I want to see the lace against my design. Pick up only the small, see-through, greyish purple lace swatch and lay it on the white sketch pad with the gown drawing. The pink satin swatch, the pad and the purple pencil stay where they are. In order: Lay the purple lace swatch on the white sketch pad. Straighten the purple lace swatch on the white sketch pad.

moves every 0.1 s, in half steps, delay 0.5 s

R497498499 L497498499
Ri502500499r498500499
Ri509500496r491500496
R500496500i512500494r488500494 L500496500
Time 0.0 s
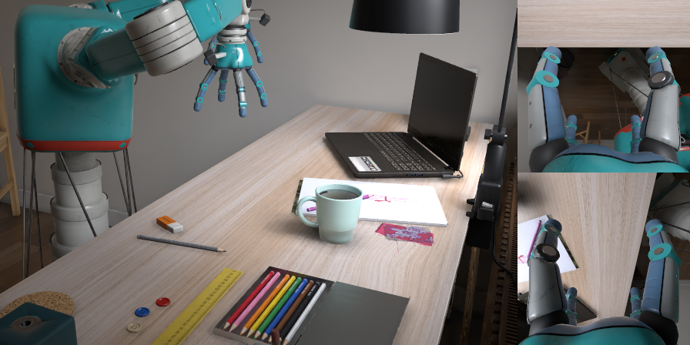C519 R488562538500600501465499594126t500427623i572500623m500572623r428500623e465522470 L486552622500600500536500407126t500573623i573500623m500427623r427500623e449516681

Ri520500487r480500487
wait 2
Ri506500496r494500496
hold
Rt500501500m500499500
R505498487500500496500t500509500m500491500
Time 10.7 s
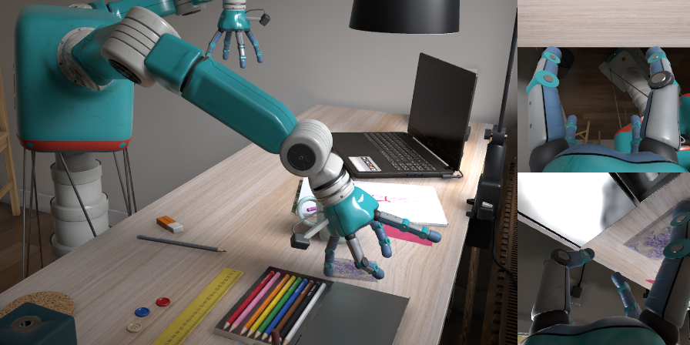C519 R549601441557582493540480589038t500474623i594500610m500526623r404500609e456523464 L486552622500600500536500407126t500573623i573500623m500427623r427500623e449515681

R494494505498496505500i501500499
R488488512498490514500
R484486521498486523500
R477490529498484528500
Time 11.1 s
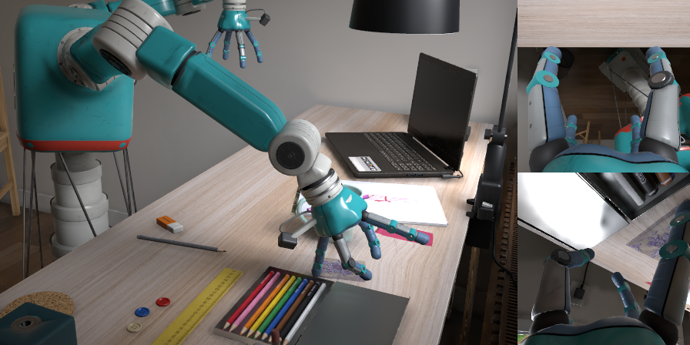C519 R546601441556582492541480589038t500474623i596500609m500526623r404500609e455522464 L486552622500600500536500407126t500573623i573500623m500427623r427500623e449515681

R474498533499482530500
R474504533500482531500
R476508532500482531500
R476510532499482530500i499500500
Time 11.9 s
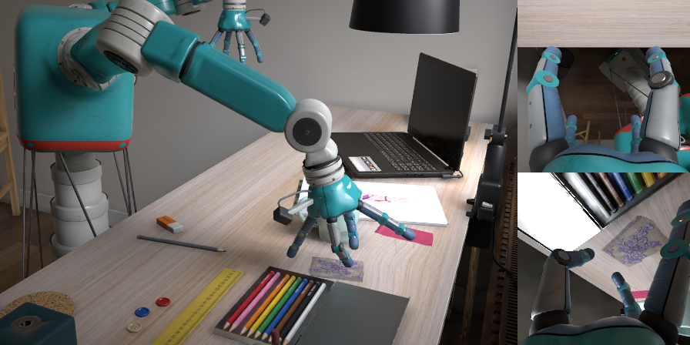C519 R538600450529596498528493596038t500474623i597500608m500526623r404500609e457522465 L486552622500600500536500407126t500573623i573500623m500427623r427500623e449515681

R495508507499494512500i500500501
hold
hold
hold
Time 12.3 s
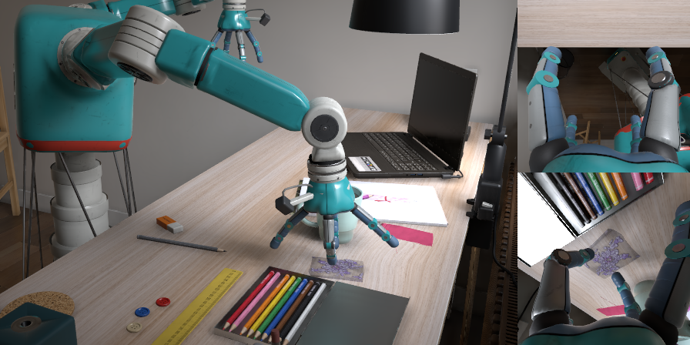C519 R533604457508600500516499599038t500474623i596500608m500526623r404500609e462526467 L486552622500600500536500407126t500573623i573500623m500427623r427500623e449515681

hold
hold
hold
hold
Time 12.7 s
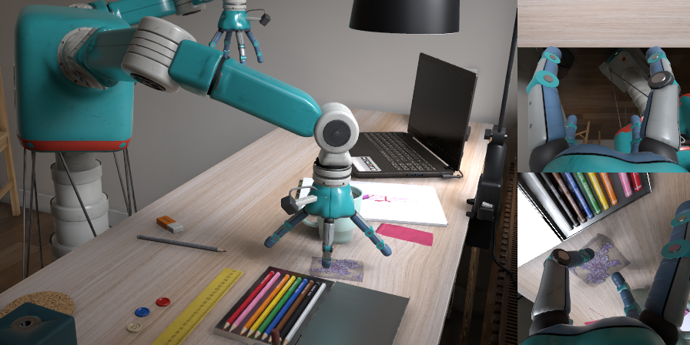C519 R532606458500600499512501599038t500474623i596500608m500526623r404500609e464528467 L486552622500600500536500407126t500573623i573500623m500427623r427500623e449515681

R497500499
R496504500500502500500
R496506500
R496506500502502499500
R498506501
R500504500
R500504500
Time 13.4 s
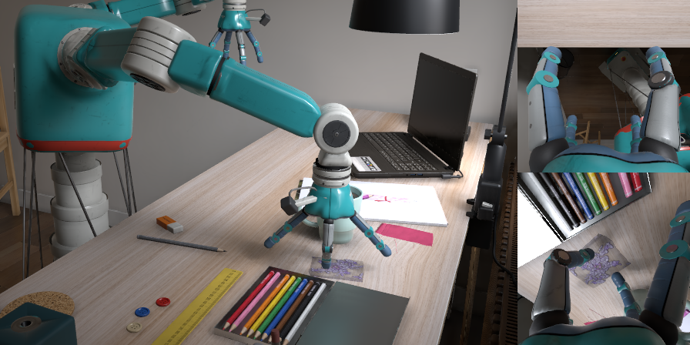C519 R532607458500600499513501599038t500474623i596500609m500526623r404500609e464528467 L486552622500600500536500407126t500573623i573500623m500427623r427500623e449515681

R497504499
R497504499
R500504500
R500504500
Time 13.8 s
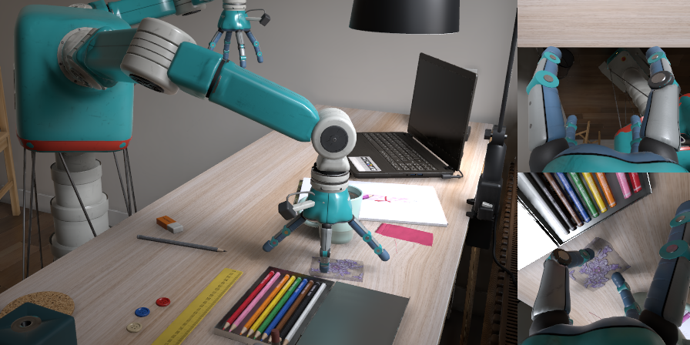C519 R531609458501600500514500599038t500474623i596500609m500526623r404500609e464529467 L486552622500600500536500407126t500573623i573500623m500427623r427500623e449515681

R500498500
hold
Rm500501501
hold
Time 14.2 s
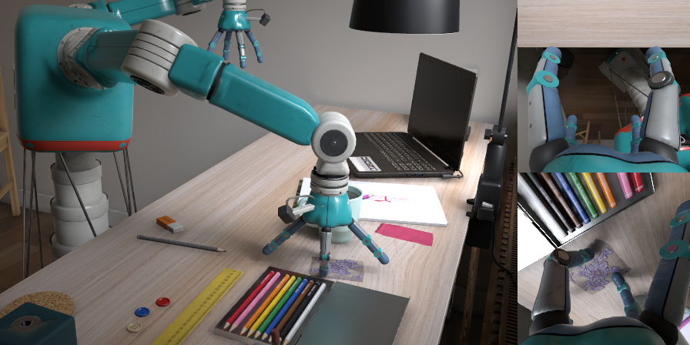C519 R531610458500600500514500599037t500474623i596500609m500525623r404500609e464529467 L486552622500600500536500407126t500573623i573500623m500427623r427500623e449515681

hold
R497498499
Rt500501500m500500501
Rt500505500m500496500
Rm500495500
Rt500505500m500495500
Rt500505500m500495500
Rt500505500m500495500
Rt500505500m500495500
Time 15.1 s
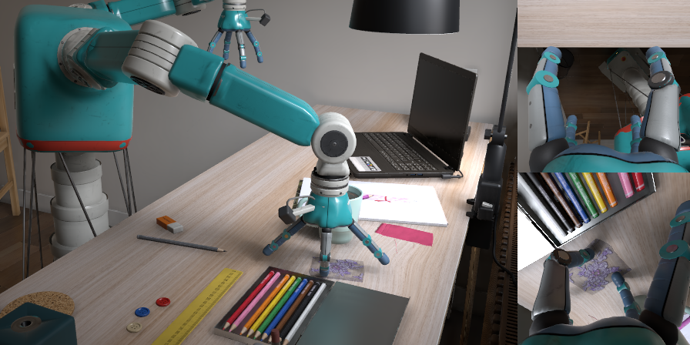C519 R531610458501600500514500599036t500475623i596500609m500525623r404500609e464529467 L486552622500600500536500407126t500573623i573500623m500427623r427500623e449515681

Rt500505500m500495500
Rt500505500m500495500
Rt500505500m500495500
Rt500505500m500495500
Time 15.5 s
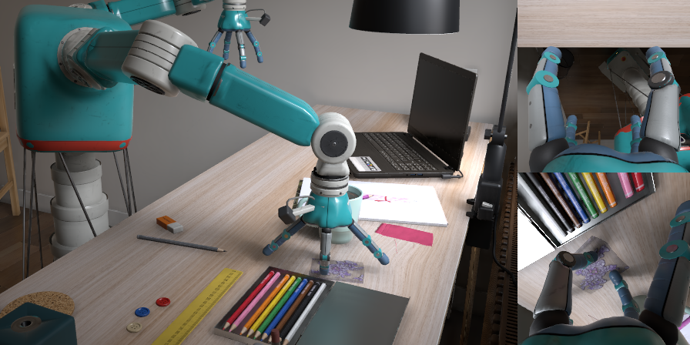C519 R531610458501600500514500599023t500482623i596500609m500519623r404500609e464529467 L486552622500600500536500407126t500573623i573500623m500427623r427500623e449515681

Rt500505500m500495500
Rt500505500m500495500
Rt500505500m500495500
Rt500505500m500495500
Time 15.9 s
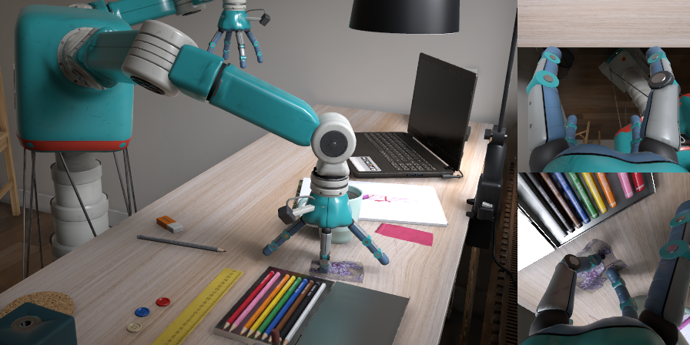C519 R531610458501600500514500599011t500488623i596500609m500513623r404500609e464529467 L486552622500600500536500407126t500573623i573500623m500427623r427500623e449515681

Rt500506499m500493501
Rt500503498
Rt500509495i499500501m500489494r502500501
Rt500513493i495500504m500486490r505500504
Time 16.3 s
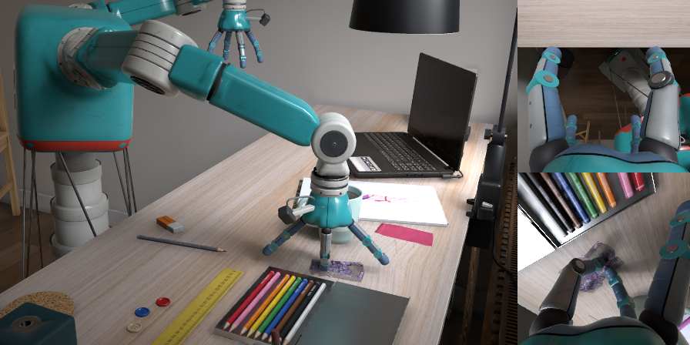C519 R531610458501600500514500599000t500494623i596500609m500508623r404500609e464529467 L486552622500600500536500407126t500573623i573500623m500427623r427500623e449515681

R500496500r505500504
R498484501i495500504r505500504
R500464500i495500504r505500504
R497444499i495500504r506500504
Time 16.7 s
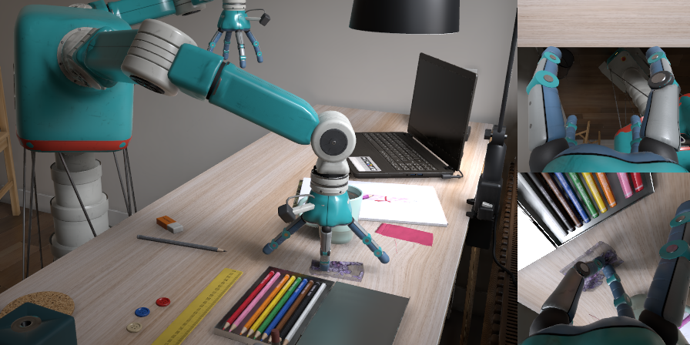C519 R531609458501600500514500599000t500493625i596500609m500506626r404500609e464529467 L486552622500600500536499407126t500573623i573500623m500427623r427500623e449515681

R497442499i494500504r506500504
R500452500i494500504r506500504
R500470500i495500503r506500503
Ri495500503r506500503
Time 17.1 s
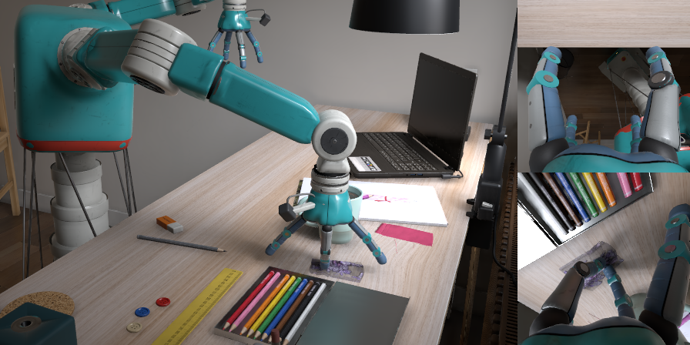C519 R531608458500600500514500599000t500495625i591500613m500508625r409500613e464528467 L486552622500600500536500407126t500573623i573500623m500427623r427500623e449516681

Rr506500503
Ri497500502r505500503
Rm500484491
hold
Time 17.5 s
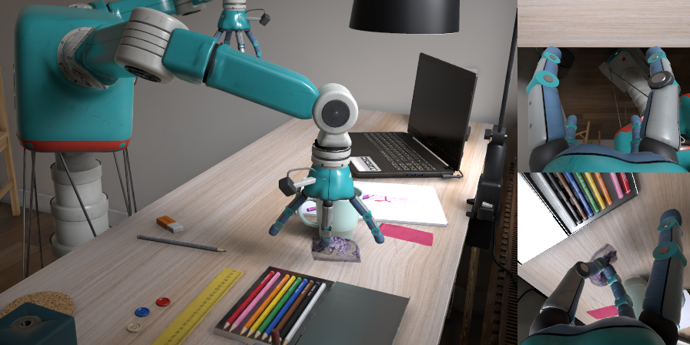C519 R532597458501600500514500599000t500495625i584500618m500508625r416500618e461524467 L486552622500600500536500407126t500573623i573500623m500427623r427500623e449515681

Ri500500499
Ri501500499
Ri500500499
Ri497500501
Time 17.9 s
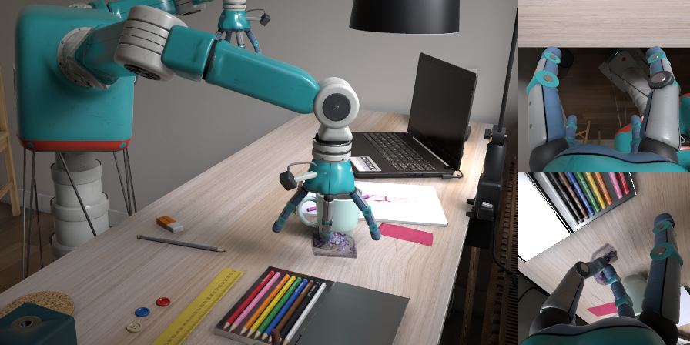C519 R531596458501600500514500599000t500495625i580500620m500508625r423500621e461524467 L486552622500600500536500407126t500573623i573500623m500427623r427500623e449515681

hold
Ri497500502
hold
hold
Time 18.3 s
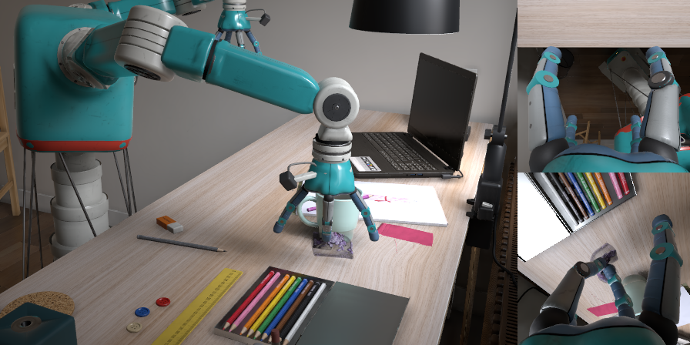C519 R531596458501600500514500599000t500495625i580500620m500508625r425500622e461524467 L486552622500600500536500407126t500573623i573500623m500427623r427500623e449515681

Ri499500500
hold
hold
hold
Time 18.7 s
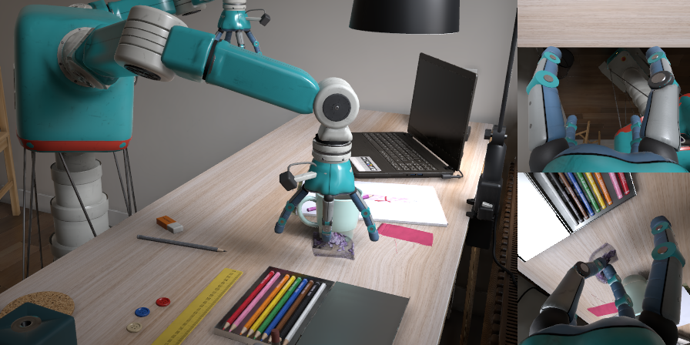C519 R531596458501600500514500599000t500495625i577500621m500508625r425500622e461524467 L486552622500600500536500407126t500573623i573500623m500427623r427500623e449515681

hold
hold
hold
hold
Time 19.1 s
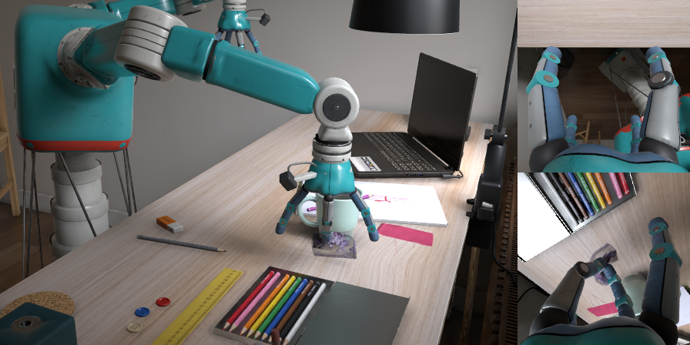C519 R531596458501600500514500599000t500495625i575500622m500508625r425500622e461524467 L486552622500600500536500407126t500573623i573500623m500427623r427500623e449515681

hold
hold
hold
hold
